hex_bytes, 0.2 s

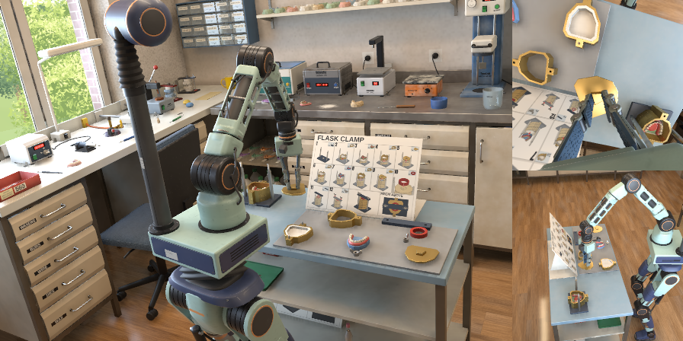R 41 754 1783, 0 100 0, -100 0 2, 22. Base. Camera 893, -5 36 93, 99 13 0

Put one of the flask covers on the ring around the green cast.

6439576237F17F84BCE84800800800
